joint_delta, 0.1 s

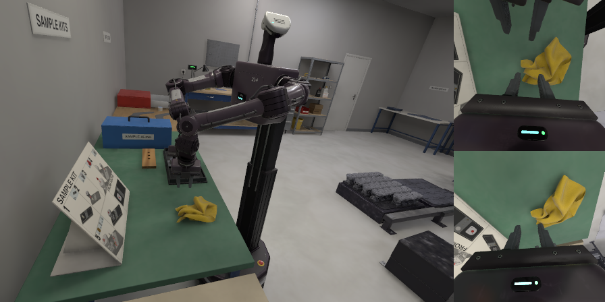R joints 69 29 -91 96 -60 -24 98, 487 -10 160, 22 26 -94, -76 65 0, 36. L joints 89 23 -115 78 -59 17 27, 512 82 159, -13 -21 -97, -86 50 0, 36. Torso joints 921. Base. Camera 946 758 661, -64 -67 -38, -75 64 14

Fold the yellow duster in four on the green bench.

R500504500505501499500500 L501499501503499498503500 B516535492
